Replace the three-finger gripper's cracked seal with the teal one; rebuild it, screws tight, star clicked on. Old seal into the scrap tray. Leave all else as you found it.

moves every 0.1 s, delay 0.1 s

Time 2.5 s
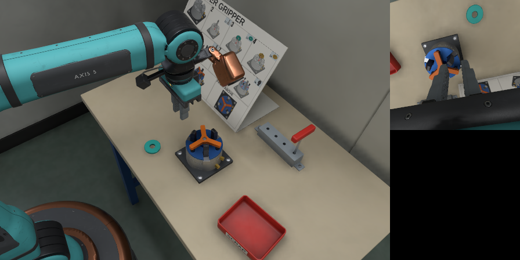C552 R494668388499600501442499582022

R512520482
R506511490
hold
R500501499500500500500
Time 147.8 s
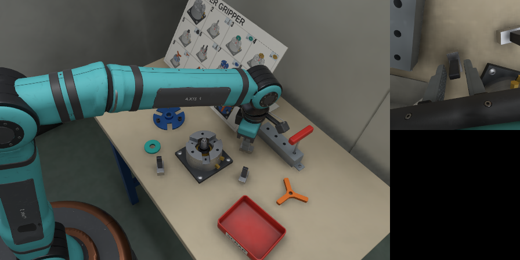C552 R540703395500600500458500409030

R499469500
R498457500500500500503
R493451498
R486454497
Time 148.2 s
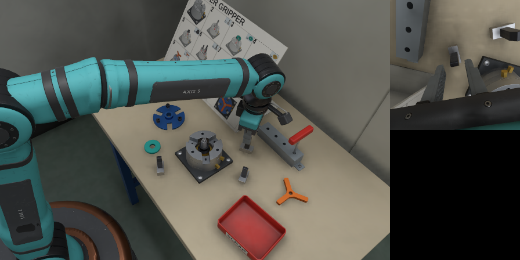C552 R539690395500600500458500409033

R473467494
R461481491
R449492488
R443496487
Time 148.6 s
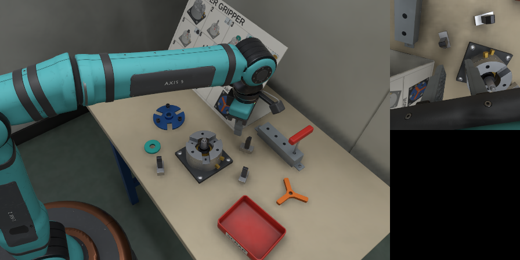C552 R528682393500600500458500409033

R445499488
R451500489
R464504492
R476507495500500500500
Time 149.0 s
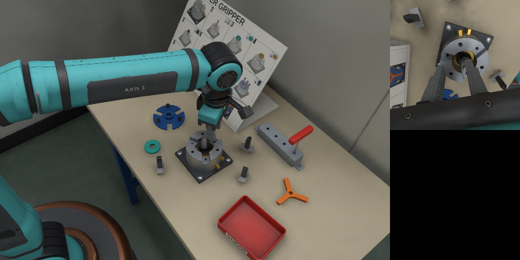C552 R511682389500600500458500409033

R488506497
hold
hold
hold
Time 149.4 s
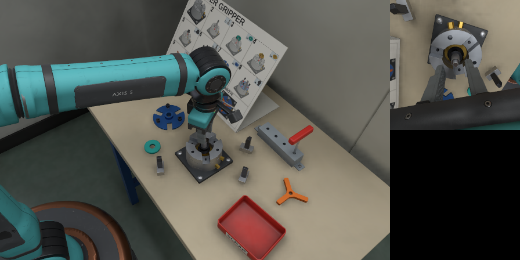C552 R508684388500600500458500409033

R499503499
R498508499
R498516499
R499521500
R500520500
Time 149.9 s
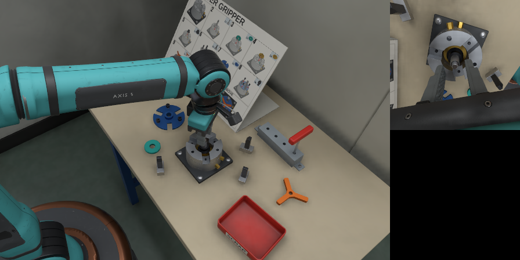C552 R507688388500600500458500409033

R499515500
R499507499
hold
hold
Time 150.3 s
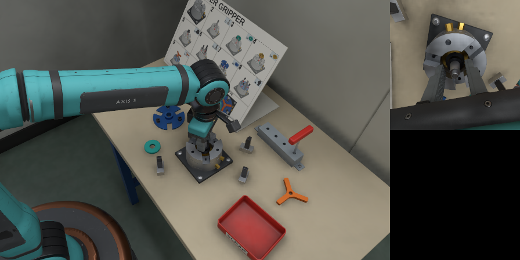C552 R508693388500600500458500409033

R499499500500500500467
hold
hold
hold
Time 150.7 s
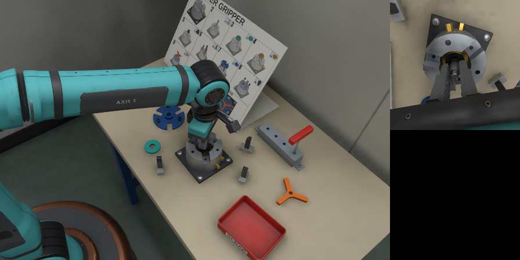C552 R508693388500600500458500409015

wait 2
R499492499
R499484500
R499468500
R499457500
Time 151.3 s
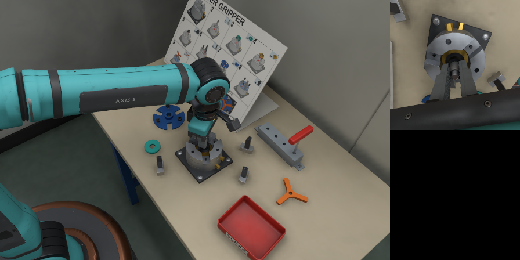C552 R508689388500600500458500409015

R499453499
R499459497
R498472491
R495485483
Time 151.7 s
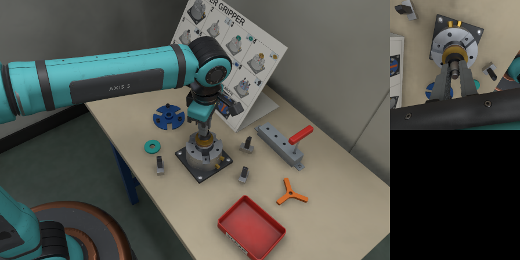C552 R507675387500600500458500409015

R491493470
R488497458
R486498448
R485501443
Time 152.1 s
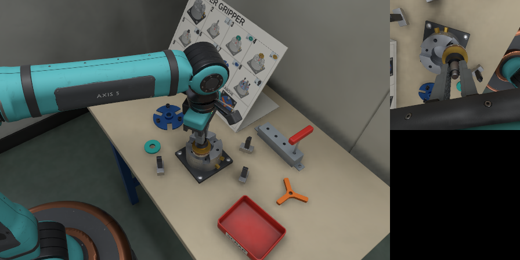C552 R504674374500600500458500409015

R484508442
R485518446
R488531455
R491541467
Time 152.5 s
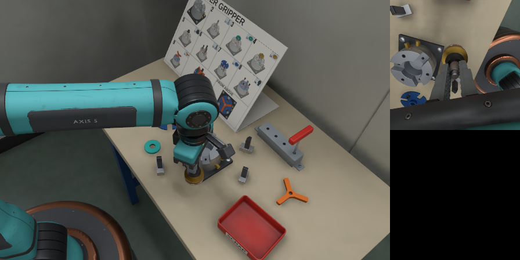C552 R500680355500600501458501409015

R494544480
R496542490
R497532497
R498522499
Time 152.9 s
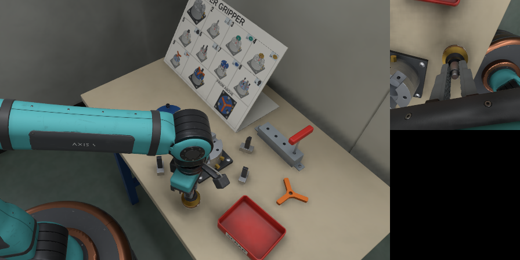C552 R498695350500600500458500409015

R499511500
R499505500
R499501500
hold
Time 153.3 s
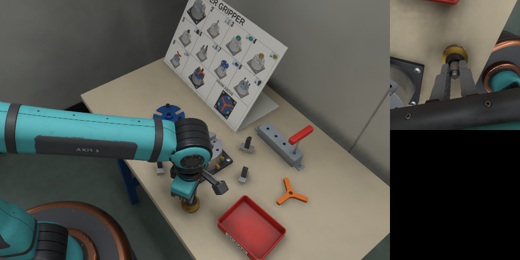C552 R498698350500600500458500409015

hold
R499500500500500500540
R499500500500500500540
R499500500500500500538
hold
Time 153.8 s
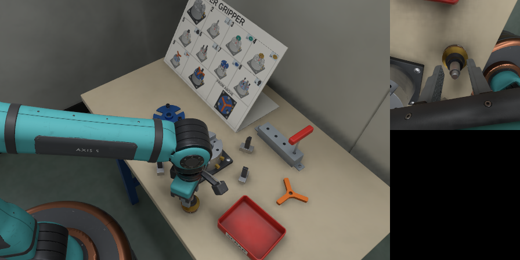C552 R498699350500600500458500409059

hold
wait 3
R499502500
R499507500
R499514500
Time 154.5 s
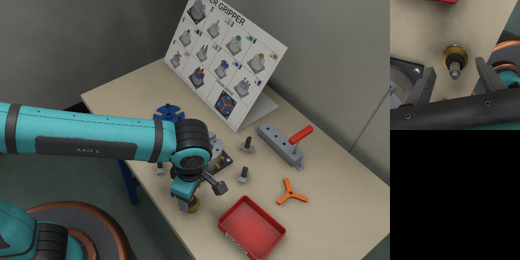C552 R498700350500600500458500409066

R499519499
R499518499
R499513500
R499507500
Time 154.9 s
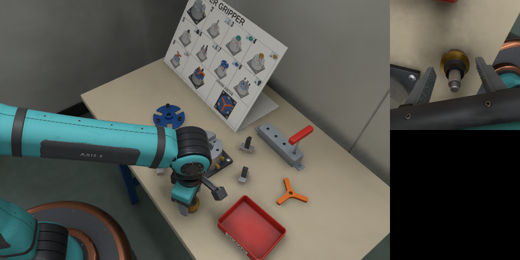C552 R498706350500600500458500409066

hold
hold
hold
R499499500500500500460
R499499500500500500460
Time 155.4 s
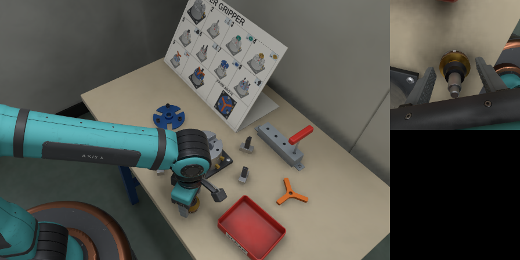C552 R498707350500600500458500409066

R499499500500500500460
R499499500500500500460
R499499500500500500490
R499499500500500500490
R499499500500500500490
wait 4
R499493500
R499486500
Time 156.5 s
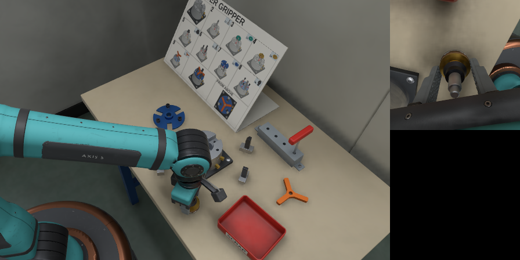C552 R498707350500600500458500409048

R499472500
R499461500
R499454500
R499456500
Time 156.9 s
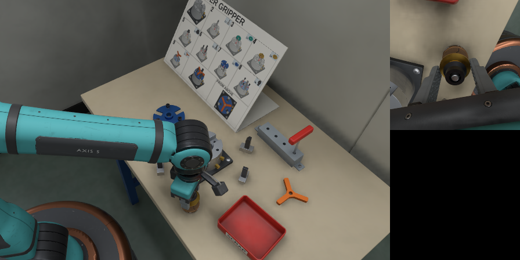C552 R498695350500600500458500409048

R498467502
R495479505
R490490513
R483496521
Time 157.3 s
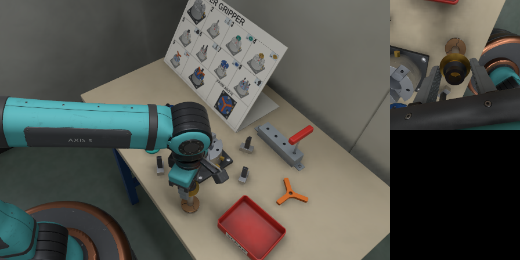C552 R497687352500600500458500409048

R476498531
R470499539
R467498544
R465499546
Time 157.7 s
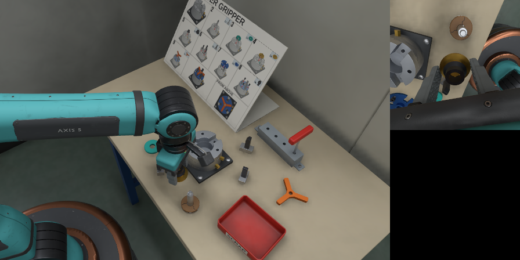C552 R488686364500600499458499409048

R464498547
R464499547
R464499548
R464499548
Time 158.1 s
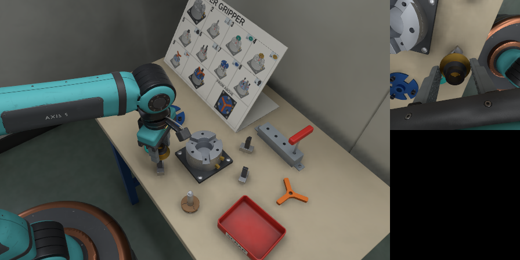C552 R475686381500600499458499409048

R463501548
R463504547
R464513547
R465522546
